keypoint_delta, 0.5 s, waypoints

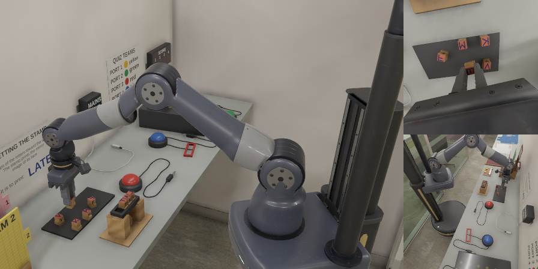R -376 776 1005, 0 100 0, -23 0 -97, 18. Base. Camera 853, 1 48 88, 100 -3 0

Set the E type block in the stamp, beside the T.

R558437476483499481520499519
